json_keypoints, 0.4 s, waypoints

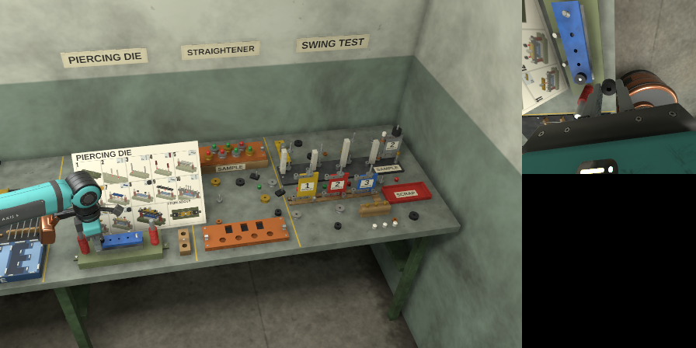R 380 -561 140, 0 1 -100, -97 -23 0, 25. Base. Camera -640 -883 1300, 73 -13 -67, -15 -99 3
{"arm": {"points": [380.7, -562.3, 259.6, 402.2, -556.2, 139.5, 358.3, -566.5, 139.6]}, "base": [0.0, 0.0, 0.000]}

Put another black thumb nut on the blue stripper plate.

{"arm": {"points": [438.6, -650.1, 240.0, 448.3, -647.4, 120.0, 428.7, -652.1, 120.0]}, "base": [0.0, 0.3, 0.000]}
